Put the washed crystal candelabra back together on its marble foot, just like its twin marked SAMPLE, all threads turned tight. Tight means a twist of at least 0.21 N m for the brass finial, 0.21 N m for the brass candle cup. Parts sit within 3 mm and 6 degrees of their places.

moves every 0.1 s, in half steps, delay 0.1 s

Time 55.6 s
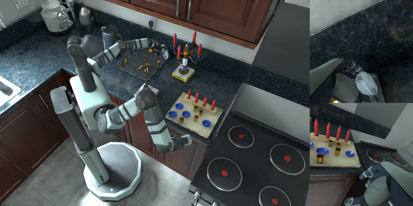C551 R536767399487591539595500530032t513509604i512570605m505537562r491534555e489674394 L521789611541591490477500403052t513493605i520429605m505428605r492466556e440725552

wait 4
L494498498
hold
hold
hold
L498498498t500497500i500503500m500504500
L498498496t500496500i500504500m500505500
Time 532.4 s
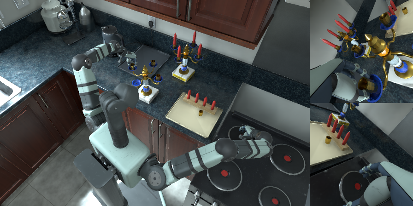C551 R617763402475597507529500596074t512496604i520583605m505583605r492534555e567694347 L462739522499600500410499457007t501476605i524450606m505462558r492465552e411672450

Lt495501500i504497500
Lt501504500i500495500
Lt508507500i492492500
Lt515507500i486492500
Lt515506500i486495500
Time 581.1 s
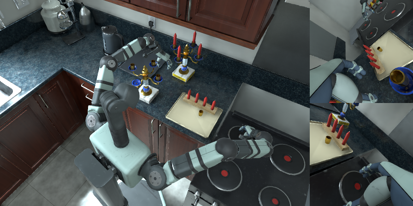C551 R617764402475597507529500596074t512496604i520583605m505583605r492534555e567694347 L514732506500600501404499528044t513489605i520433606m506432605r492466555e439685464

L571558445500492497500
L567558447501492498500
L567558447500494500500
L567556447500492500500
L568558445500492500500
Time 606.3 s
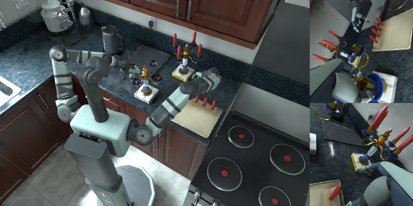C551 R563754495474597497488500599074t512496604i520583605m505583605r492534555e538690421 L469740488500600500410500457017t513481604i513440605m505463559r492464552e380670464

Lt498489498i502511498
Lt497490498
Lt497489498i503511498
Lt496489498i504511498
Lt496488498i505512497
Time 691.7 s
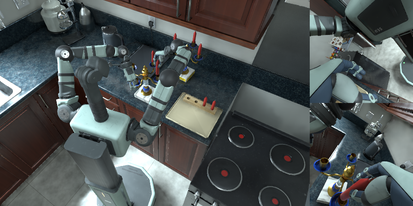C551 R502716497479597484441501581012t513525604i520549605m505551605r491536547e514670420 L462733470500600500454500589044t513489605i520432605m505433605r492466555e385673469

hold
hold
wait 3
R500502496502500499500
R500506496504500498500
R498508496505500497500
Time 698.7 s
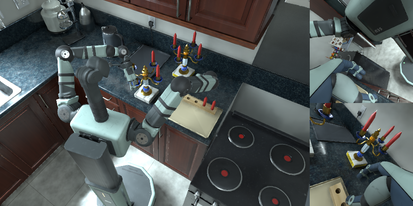C551 R562747482475597503511499599040t513513605i520565605m506566605r492534556e528674413 L462733470500600500454500589044t513489605i520432605m505433605r492466555e385673469

R576556472498532501500
R570552475498528501500
R555542481500522500500
R537528485502516499500
R518512491500510500500
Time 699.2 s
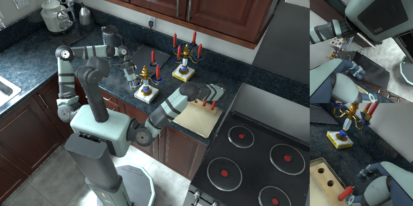C551 R582762476475597509536501593040t513513605i520565605m506566605r492534556e537683412 L462733470500600500454500589044t513489605i520432605m505433605r492466555e385673469

R504502495
hold
hold
hold
hold
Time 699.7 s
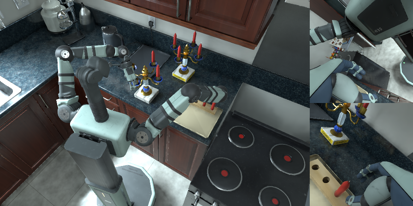C551 R585764475476596510540501592040t513513605i520565605m506566605r492534556e539684412 L462733470500600500454500589044t513489605i520432605m505433605r492466555e385673469

hold
hold
R496496500
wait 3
R496508502
R495520507
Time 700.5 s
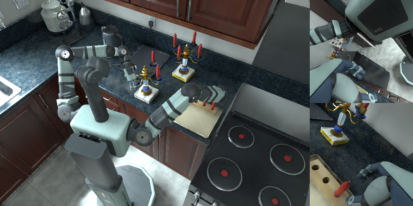C551 R584764476476596510540501592040t513513605i520565605m506566605r492534556e539684412 L462733470500600500454500589044t513489605i520432605m505433605r492466555e385673469

R494534514
R494542519
R492542515
R489538510
R488534504
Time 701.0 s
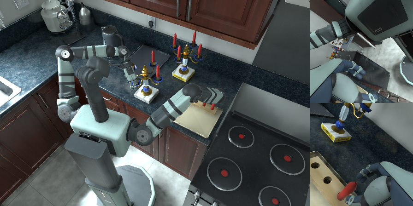C551 R583774480476596510540501592040t513513605i520565605m506566605r492534556e541690416 L462733470500600500454500589044t513489605i520432605m505433605r492466555e385673469

R489528501
R491520500
R494512501
R496504500
hold
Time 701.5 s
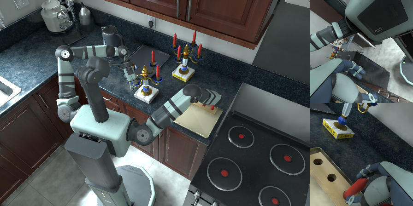C551 R582780481476596510540501592040t513513605i520565605m506566605r492534556e541693419 L462733470500600500454500589044t513489605i520432605m505433605r492466555e385673469

hold
hold
R496496497t500504500i500497500m499497500 L494500488
Rt500506500i500495500m499495500 L489500474
Rm500495500 L480498452
R496496497t500505500i500495500m500495500 L473496435
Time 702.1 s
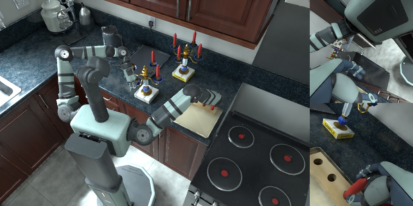C551 R582780481476596510540501592035t513516605i520563605m505563605r492534556e541693419 L462733468500600500454500589044t513489605i520432605m505433605r492466555e384673468

Rt500505500i500495500m500495500 L473498430
R497496499t500505500i500495500m500495500 L477498438
Rt500505500i500495500m500495500 L484498456
Rt500505500i500495500m500495500 L489500474
Rt500505500i500495500m500495500 L494500488
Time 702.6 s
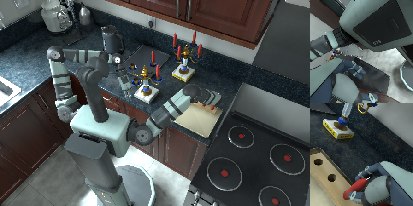C551 R582780480476596510540501592020t513523605i520555605m505555605r492534556e541693419 L456733452500600500454500589044t513489605i520432605m505433605r492466555e376670464

Ri500495500m500497500
Rt500502499i500498500m500499500
Rt500508498i500498499m500497499r500500499
Rt501514496i499496498m500495498r500500497
Rt501517495i499494498m500493497
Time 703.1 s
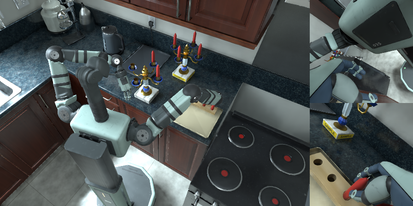C551 R582780481476596510540501592015t513525605i520551606m505553606r492534555e541693419 L456733451500600500454500589044t513489605i520432605m505433605r492466555e376670464

R496490497
R496480497i499493498m499492497r500500498
R497466499r500500498
R493454499r500500498
R472442507502494499500
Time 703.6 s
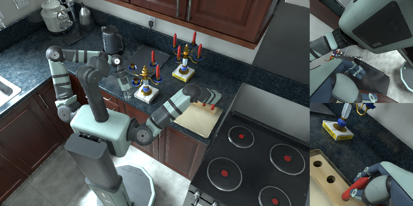C551 R582777480476596510540501592013t513526605i520551605m505552606r492534552e541691418 L456733451500600500454500589044t513489605i520432605m505433605r492466555e376670464

R450434517500488500500r500500498
R433430523500484500500
R423428526500482500500
R420426528500480500500r500501498
R420426528500480500500
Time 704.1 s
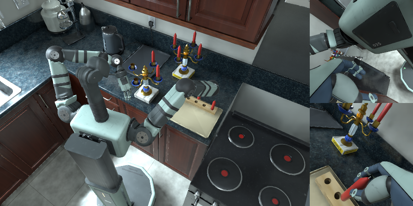C551 R569760485475596508530500595013t513527605i520551605m504552606r492534549e531680417 L456733451500600500454500589044t513489605i520432605m505433605r492466555e376670464

R420426528500480500500
R422428527500480500500
R422428527500480500500m500492496r500501499
R422428527498482501500
R422428527498482501500
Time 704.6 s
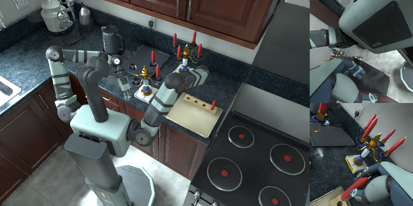C551 R549741492474597503512500599013t513527605i520551605m504552605r492535547e519670416 L456733451500600500454500589044t513489605i520432605m505433605r492466555e376670464

R420426528500480500500
R420426528501480502500
R421426525501482502500
R422428524500482500500
R422428527500480500500
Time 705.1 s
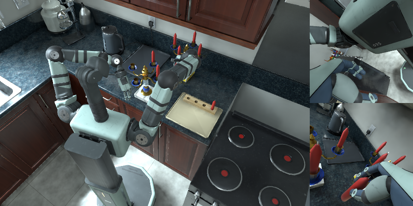C551 R528722500474596498495501600013t513526605i520551605m504552605r492536547e512666415 L456733451500600500454500589044t513489605i520432605m505433605r492466555e376670464

R420428528500480500500
R422430527501482502500
R422430527501482502500
R422434527500482500500
R422446527500480500500
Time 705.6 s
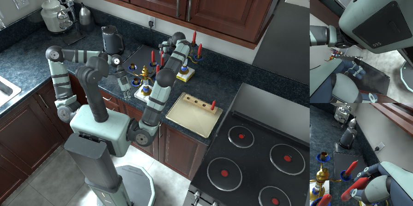C551 R507703507474596493478501597013t513526605i520551605m504552605r492536547e511668419 L456733451500600500454500589044t513489605i520432605m505433605r492466555e376670464

R421464525501480502500
R421484525501480502500
R421502525500482500500
R422520527500482500500
R421538525500480500500
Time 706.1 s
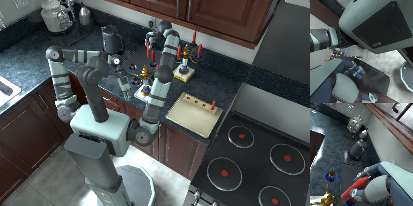C551 R487696514476596488461501592013t513526605i520551605m504552605r492536547e508674430 L456733451500600500454500589044t513489605i520432605m505433605r492466555e376670464

R421556525501480502500
R422566524501482502500
R430564522502482499500e468536543
R438556518502484499500e470540542
R454542512500490500500
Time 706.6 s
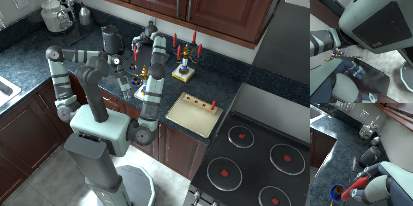C551 R467710522478596484445501584013t513526605i520551605m504552605r492536547e500681440 L455733451500600500454500589044t513489605i520432605m505433605r492466555e376670464

R471526506500494500500
R489510501
R498502496
Rt500515495i498492497m501493497
hold
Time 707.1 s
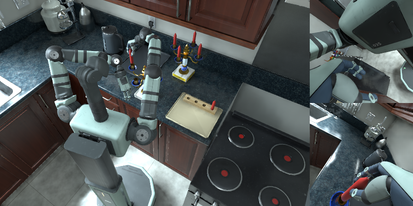C551 R460717524479596483441501581013t513526605i520551605m504552605r492536547e496685445 L455733451500600500454500589044t513489605i520432605m505433605r492466555e376670464

hold
hold
R502500495 L501500497
L503500496
hold
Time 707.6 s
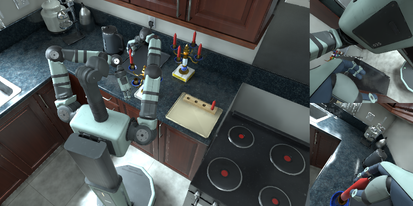C551 R460717524479596483441501581013t513526605i519551605m506552605r492536547e496685444 L455733451500600500454500589044t513489605i520432605m505433605r492466555e376670464

hold
hold
R500500496
R500502496502500499500
R499506494501500497500
R499506494503500496500
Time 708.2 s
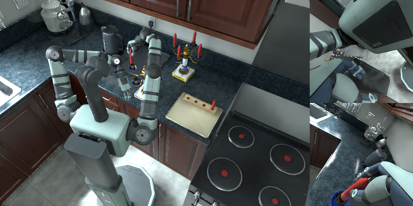C551 R460717524480597484441501581013t513526605i519551605m506552605r492536547e496685444 L456733451500600500454500589044t513489605i520432605m505433605r492466555e376670464

R500508496503500496500
R500508496
R500508496
R500508496
R500508496t501515495i499493498
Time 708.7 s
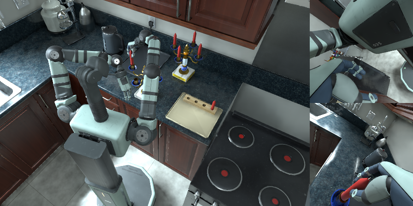C551 R460719524482597485441502581013t513526605i519551605m506552605r492536547e495683443 L456733451500600500454500589044t513489605i520432605m505433605r492466555e376670464

R500508496
R500510496
R498510496
R499510498
R501508497
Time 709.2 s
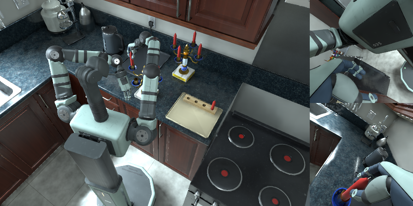C551 R460722524482597485441501581013t513526605i520551605m506553605r492536547e494682443 L456733451500600500454500589044t513489605i520432605m505433605r492466555e376670464

R500508496
R500508496
R500510496
R500510496
R500508496
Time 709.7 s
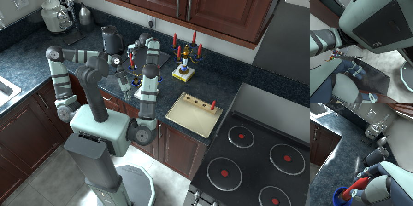C551 R460725524482597485441501581013t513526605i520551605m506553605r492536547e494682443 L456733451500600500454500589044t513489605i520432605m505433605r492466555e376670464

R500508496
R500508496t502515495m499492497
R500498496
hold
hold
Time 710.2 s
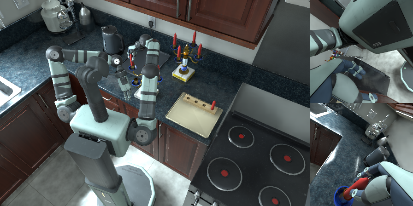C551 R460726523482597485441501581013t513526605i520551605m505552605r492536547e493682443 L456733451500600500454500589044t513489605i520432605m505433605r492466555e376670464

R501500497
hold
hold
Rt501513496i499494498m500494498
Rt501506499i500497499m500497499
Rt500499500i500501500m500500499
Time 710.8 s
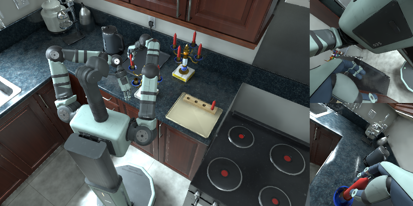C551 R460726524482597485441501581013t513526605i520551605m505552605r492536547e494682443 L456733451500600500454500589044t513489605i520432605m505433605r492466555e376670464

Rm500501500
Rm500501500
Rt500500499i500501500m500501500
Rt500498500i500503500m500503500
Rt500494500i500507500m500507500r500499502
Rt500492500i500509500m500509500r500499504
Rt500491500i500510500m500510500r500499504
